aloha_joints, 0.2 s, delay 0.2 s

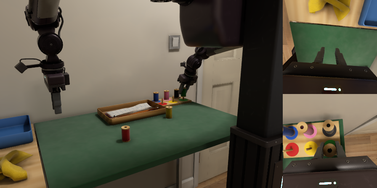R joints 48 43 -66 76 -46 -32 94, 611 -247 846, 43 4 -90, 6 -100 -1, 32. L joints 94 115 -109 115 -71 -9 3, 272 506 954, 10 0 -100, 99 6 10, 32. Torso joints 818. Base. Camera -472 554 1164, 88 -42 -24, -44 -90 -2
[1.645, 2.000, -1.910, 2.015, -1.233, -0.148, 0.047, 0.29, 0.830, 0.749, -1.144, 1.321, -0.797, -0.552, 1.647, 0.29, 0.818, 0.000, 0.000, 0.000]

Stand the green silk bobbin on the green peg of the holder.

[1.645, 2.000, -1.910, 2.015, -1.233, -0.149, 0.047, 0.29, 0.819, 0.735, -1.153, 1.293, -0.766, -0.544, 1.624, 0.26, 0.818, 0.000, 0.000, 0.000]
